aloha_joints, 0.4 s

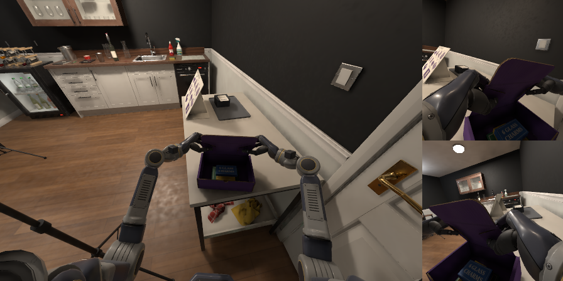R joints 33 27 -24 90 77 -62 -7, 573 -118 169, 17 85 -49, 90 7 43, 3, tips 15 36 123, 22 55 125, 4 55 124, -12 57 120, -28 53 110. L joints 21 27 -24 90 71 -53 -4, 576 30 170, 13 -86 -49, -88 12 -45, 3, tips 14 -38 123, 20 -55 125, 3 -55 124, -13 -55 122, -27 -54 108. Torso joints 542. Base. Head 3 40. Camera 118 4 593, 76 4 -65, 5 -100 0
[0.360, 0.470, -0.417, 1.573, 1.247, -0.927, -0.063, 0.03, 0.014, -0.038, 0.123, 0.020, -0.055, 0.125, 0.003, -0.055, 0.124, -0.013, -0.055, 0.122, -0.027, -0.054, 0.108, 0.579, 0.479, -0.417, 1.569, 1.350, -1.074, -0.122, 0.04, 0.015, 0.036, 0.123, 0.022, 0.055, 0.125, 0.004, 0.055, 0.124, -0.012, 0.057, 0.120, -0.028, 0.053, 0.110, 0.542, 0.000, 0.000, 0.000, 0.051, 0.701]

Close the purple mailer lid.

[0.376, 0.323, -0.392, 1.574, 1.495, -0.910, -0.608, 0.00, 0.018, -0.069, 0.107, 0.020, -0.035, 0.115, 0.004, -0.045, 0.118, -0.012, -0.054, 0.121, -0.027, -0.054, 0.108, 0.596, 0.324, -0.378, 1.568, 1.563, -1.085, -0.643, 0.00, 0.017, 0.060, 0.113, 0.020, 0.038, 0.118, 0.004, 0.048, 0.121, -0.012, 0.056, 0.120, -0.027, 0.051, 0.109, 0.542, 0.000, 0.000, 0.000, 0.051, 0.701]
